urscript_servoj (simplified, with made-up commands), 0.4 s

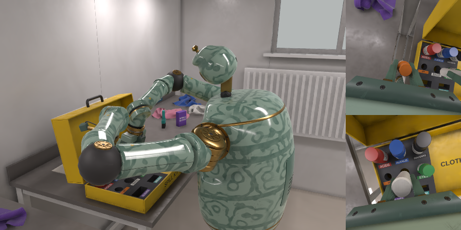R joints 119 0 -104 96 -114 89 -111, 451 70 151, 26 1 -97, 0 -100 -1, 37. L joints 123 67 -103 134 109 -97 97, 449 269 197, 42 0 -91, 1 -100 0, 29. Torso joints 287. Base. Camera -177 981 667, 41 -86 -30, -90 -43 -1
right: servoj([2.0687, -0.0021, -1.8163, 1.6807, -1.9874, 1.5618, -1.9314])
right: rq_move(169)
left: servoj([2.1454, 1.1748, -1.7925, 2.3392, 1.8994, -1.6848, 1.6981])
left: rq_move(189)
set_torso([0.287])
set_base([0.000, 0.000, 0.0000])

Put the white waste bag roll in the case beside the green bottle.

right: servoj([2.0070, -0.0119, -1.8621, 1.6777, -2.0364, 1.5084, -1.8866])
right: rq_move(197)
left: rq_move(214)
set_base([0.000, 0.000, 0.0001])
